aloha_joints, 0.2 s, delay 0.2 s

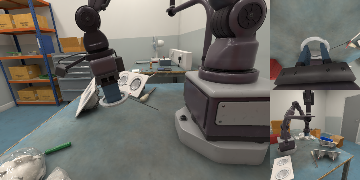R joints -5 27 6 123 -10 41 -4, 301 39 147, -15 -10 -98, 38 -92 3, 32. Camera 201 362 272, 11 -94 -33, -99 -10 -5
[-0.084, 0.466, 0.099, 2.148, -0.177, 0.708, -0.064, 0.34]

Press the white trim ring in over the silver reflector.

[0.067, 0.515, 0.014, 2.016, -0.303, 0.935, -0.324, 0.37]
